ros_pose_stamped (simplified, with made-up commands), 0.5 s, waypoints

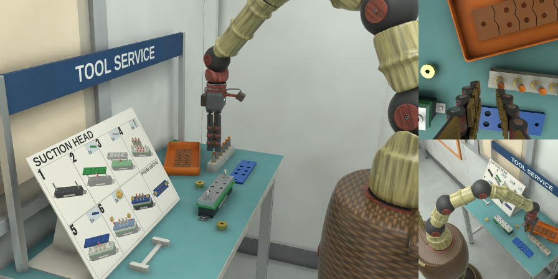R 622 -249 104, -1 1 -100, 27 -96 -2, 21. Base. Camera 45 985 605, 41 -85 -34, -90 -44 3
pose: {position: {x: 0.6220, y: -0.2493, z: 0.1040}, orientation: {x: -0.991, y: -0.137, z: 0.005, w: 0.008}}
gripper: {position: 0.0214}
base: {forward: 0.0000, left: 0.0000, turn_left: 0.000}

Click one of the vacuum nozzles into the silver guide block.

pose: {position: {x: 0.6317, y: -0.2681, z: 0.0677}, orientation: {x: -0.998, y: -0.059, z: 0.003, w: 0.000}}
base: {forward: 0.0000, left: -0.0001, turn_left: 0.000}
